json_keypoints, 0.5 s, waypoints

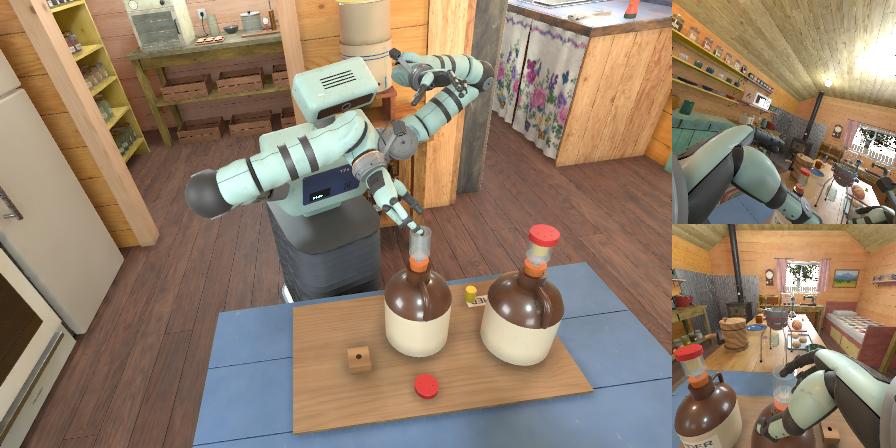R 615 -14 276, 44 54 -72, 79 -61 4, 37, tips 13 6 105, 19 75 105, 5 36 62. L 396 178 395, 73 -64 -25, -69 -66 -29, 81, tips 13 10 103, 18 -89 104, 3 -89 105. Camera 1067 -333 693, -75 27 -60, 41 91 -10
{"right": {"points": [561.2, -78.8, 362.3, 591.9, 3.1, 275.3, 637.3, -31.5, 277.4], "thumb": [12.8, 5.8, 104.6], "index": [18.5, 74.6, 105.3], "middle": [5.2, 36.3, 61.9]}, "left": {"points": [308.5, 255.4, 424.7, 361.0, 145.1, 380.0, 430.2, 211.8, 409.5], "thumb": [12.7, 10.3, 103.3], "index": [17.8, -89.0, 104.3], "middle": [3.4, -89.5, 105.3]}}

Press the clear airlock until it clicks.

{"right": {"points": [568.6, -79.8, 381.2, 596.6, 2.0, 293.8, 640.0, -31.1, 293.7], "thumb": [12.8, 6.4, 104.6], "index": [6.9, 67.9, 105.5], "middle": [5.2, 36.3, 61.7]}, "left": {"points": [312.6, 255.2, 424.3, 365.1, 145.0, 379.4, 434.3, 211.7, 409.0]}}
